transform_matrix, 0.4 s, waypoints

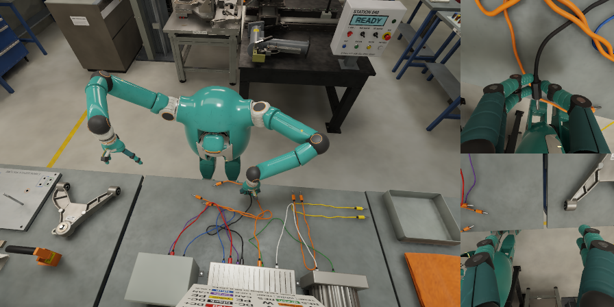R 345 -381 1146, -1 -1 -100, 0 -100 1, 126, tips 0 -75 146, 12 74 147, -12 74 147. L 325 205 882, -11 -2 -99, 27 -96 -1, 9, tips 0 13 144, 12 -13 146, -12 -14 146. Base. Camera 879 150 1972, -59 -5 -80, -8 100 0
right matrix: 1.000 0.001 -0.008 0.345 0.001 -1.000 -0.008 -0.381 -0.008 0.008 -1.000 1.146; gripper: 0.126; thumb: 0.000 -0.075 0.146; index: 0.012 0.074 0.147; middle: -0.012 0.074 0.147
left matrix: 0.957 0.266 -0.111 0.325 0.265 -0.964 -0.023 0.205 -0.113 -0.007 -0.994 0.882; gripper: 0.009; thumb: 0.000 0.013 0.144; index: 0.012 -0.013 0.146; middle: -0.012 -0.014 0.146
base: 0.000 0.000 0.000

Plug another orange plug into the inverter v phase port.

right matrix: 1.000 0.001 -0.008 0.346 0.001 -1.000 -0.008 -0.380 -0.008 0.008 -1.000 1.145
left matrix: 0.538 0.840 -0.068 0.327 0.835 -0.542 -0.092 0.164 -0.115 -0.007 -0.993 0.871; gripper: 0.000; thumb: 0.000 -0.001 0.138; index: 0.012 -0.003 0.142; middle: -0.012 -0.003 0.142
